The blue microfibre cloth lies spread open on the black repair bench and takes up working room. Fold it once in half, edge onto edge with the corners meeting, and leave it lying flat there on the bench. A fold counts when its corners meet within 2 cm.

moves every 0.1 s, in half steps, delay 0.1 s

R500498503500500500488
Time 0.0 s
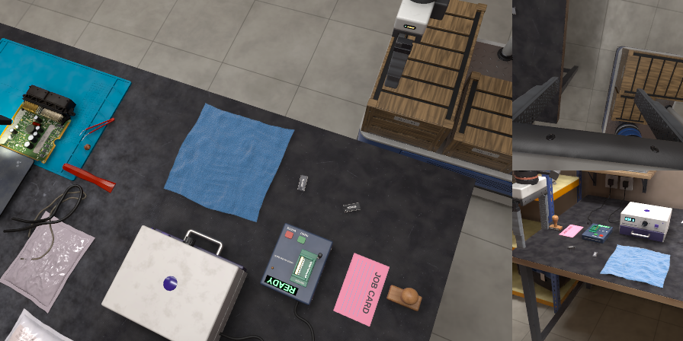C568 R547681377500600500538500593128

R491498496500500503500
R479500485501500506476
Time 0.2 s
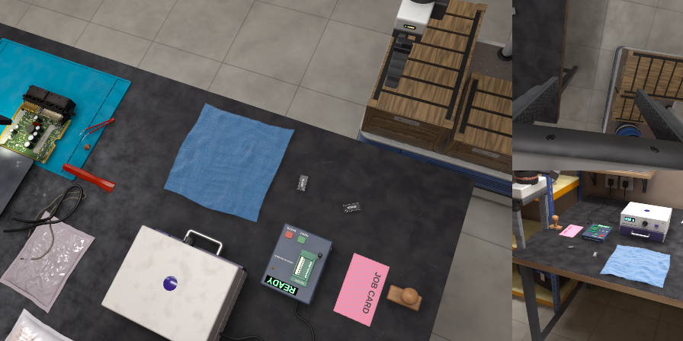C568 R547681377499600500538500593128

R459504468505500511500
R440508454505498516463
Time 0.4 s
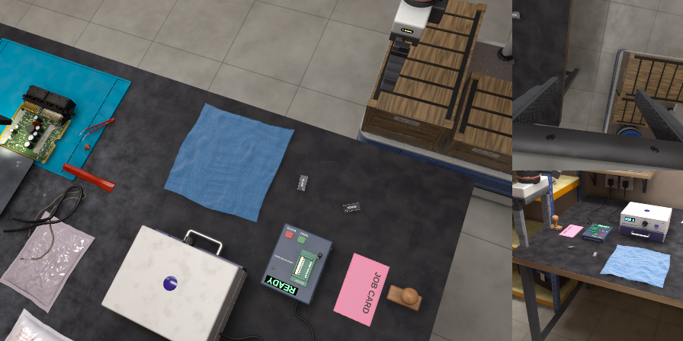C568 R544681374497600501537501593123

R425510443507498520500
R419510438508498523488
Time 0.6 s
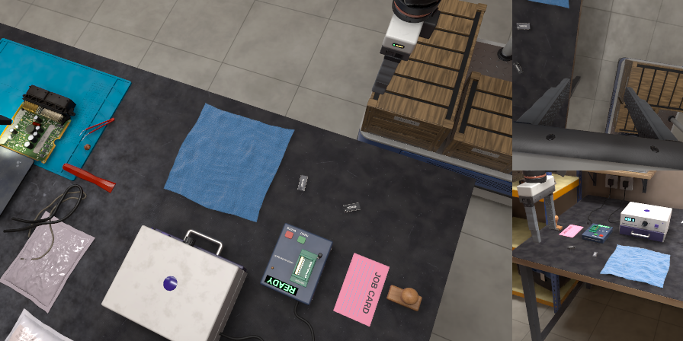C568 R537682369491600503537501593091

R416512436510498524500
R417512437508498526488
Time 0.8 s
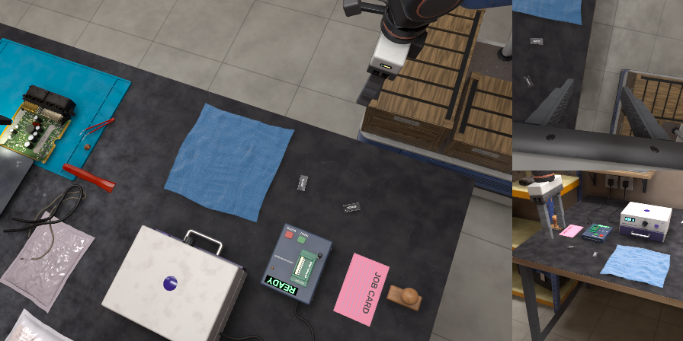C568 R529683362483598506536500593079

R417514437507500525500
R417516437507498525488
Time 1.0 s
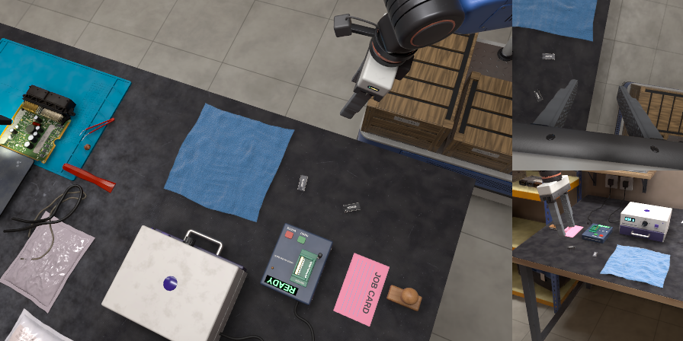C568 R520685356475596510536500593067

R416518436510498524500
R418520436508498526487
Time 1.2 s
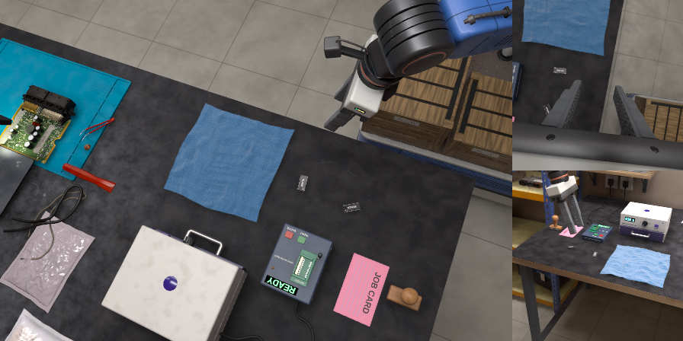C568 R512687349467594512535500594055

R418524436507498525500
R419522438507498525488
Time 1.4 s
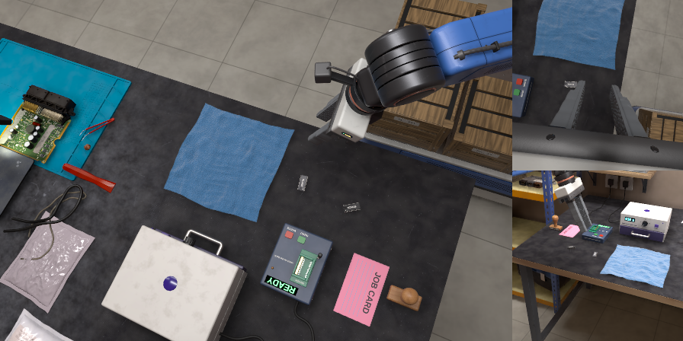C568 R503690342459590515535500594042

R419526438510498524500
R420528439508498526500
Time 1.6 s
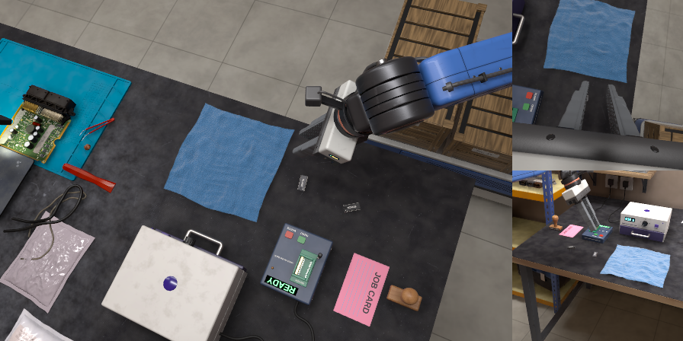C568 R494692335452586517534500594030

R422534438508498526500
R423536439508498526500
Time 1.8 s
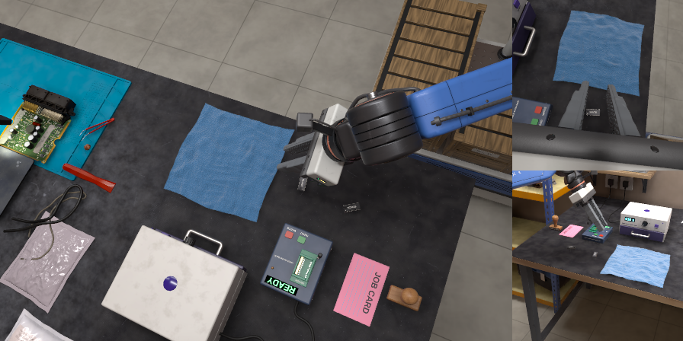C568 R486696329445581520534500594030

R426542441507500520500
R430542449504500515500
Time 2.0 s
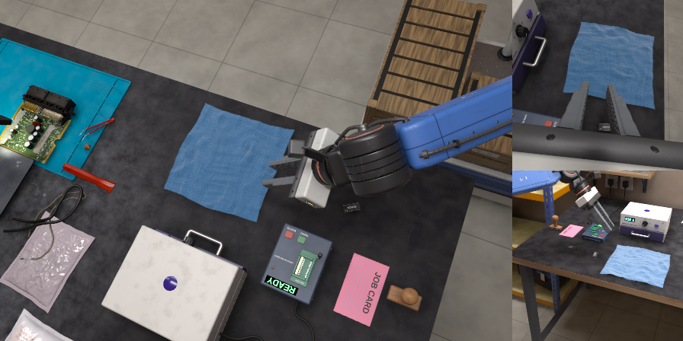C568 R478700322438575522533500594030

R443542459
R461532472
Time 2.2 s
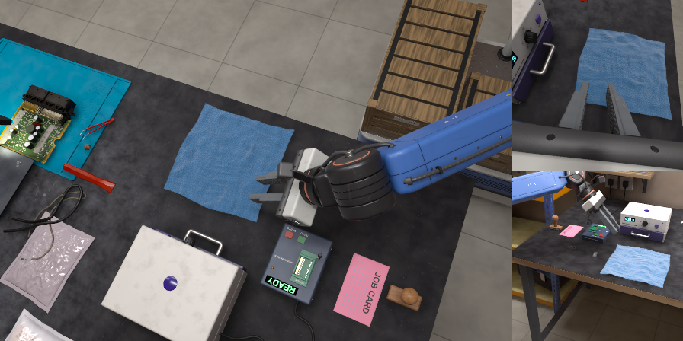C568 R471705317435573523534500594030

R478518486
R491506496
